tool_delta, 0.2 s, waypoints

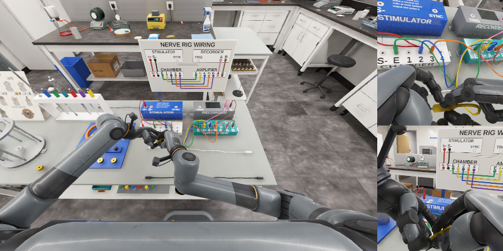R -127 507 304, -60 75 27, 7 -29 95, 0, tips 15 42 124, 25 61 125, 6 55 124, -14 43 56. L -138 531 307, 69 59 -41, -3 -54 -84, 14, tips 17 -23 108, 26 -65 109, 6 -44 74, -13 -40 66. Base. Head 0 52. Camera 663, 0 79 62, 100 0 0

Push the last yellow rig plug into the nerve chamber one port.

R500500500t504522491i499485494m500492496r500499500 L500500486500500500499t501499500i500500500m500500501r500500500 B500500500
